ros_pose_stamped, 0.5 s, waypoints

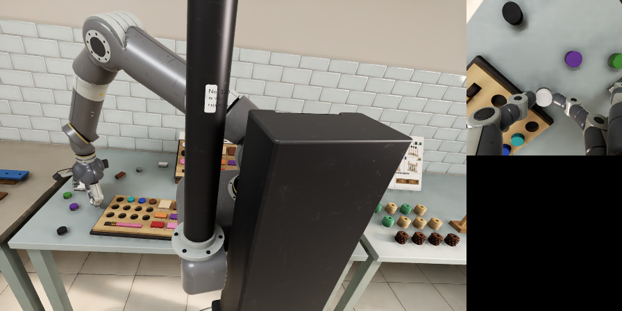R 454 478 59, 5 3 -100, 86 51 6, 24, tips 0 -25 176, 30 112 168, 0 22 178, -30 113 166. Base. Camera -347 206 689, 84 -27 -48, -24 -96 11
pose: {position: {x: 0.4541, y: 0.4780, z: 0.0594}, orientation: {x: 0.495, y: 0.868, z: 0.026, w: 0.014}}
gripper: {position: 0.0236}
thumb: {thumb_x: 0.0000, thumb_y: -0.0248, thumb_z: 0.1758}
index: {index_x: 0.0303, index_y: 0.1116, index_z: 0.1677}
middle: {middle_x: 0.0000, middle_y: 0.0221, middle_z: 0.1785}
ring: {ring_x: -0.0303, ring_y: 0.1130, ring_z: 0.1665}
base: {forward: 0.0000, left: 0.0000, turn_left: 0.000}

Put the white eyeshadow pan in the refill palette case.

pose: {position: {x: 0.4790, y: 0.3974, z: 0.0594}, orientation: {x: 0.496, y: 0.868, z: 0.022, w: 0.014}}
gripper: {position: 0.0093}
thumb: {thumb_x: 0.0000, thumb_y: -0.0210, thumb_z: 0.1750}
index: {index_x: 0.0303, index_y: 0.1165, index_z: 0.1633}
middle: {middle_x: 0.0000, middle_y: 0.0167, middle_z: 0.1762}
ring: {ring_x: -0.0303, ring_y: 0.1124, ring_z: 0.1669}
base: {forward: 0.0004, left: 0.0000, turn_left: 0.000}
